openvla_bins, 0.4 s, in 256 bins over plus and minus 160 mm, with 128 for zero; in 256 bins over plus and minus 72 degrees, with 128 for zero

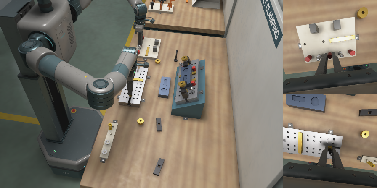R -61 -16 1422, -1 69 72, -17 71 -68, 17. L -7 -358 1794, -1 69 72, -18 71 -68, 20. Base. Camera 1936, 1 -69 -72

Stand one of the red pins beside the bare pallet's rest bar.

128 129 128 128 128 128 54 129 109 101 128 128 128 1 128 128 128
